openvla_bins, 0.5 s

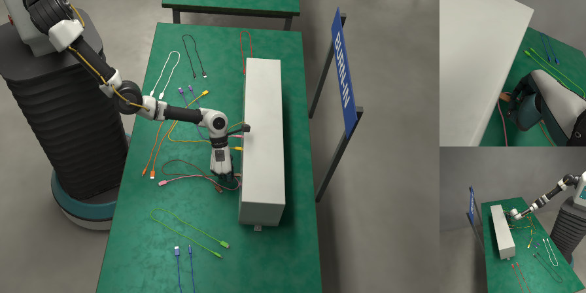R 45 110 1520, 27 57 77, -10 82 -57, 0, tips 17 38 107, 19 52 108, 7 43 68, -10 42 60, -22 40 55. Base. Camera 1344, 3 -57 -82

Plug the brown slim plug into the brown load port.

126 128 128 128 123 125 1 128 131 126 128 126 127 127 129 129 128 128 128 128 128 128 128 128 128
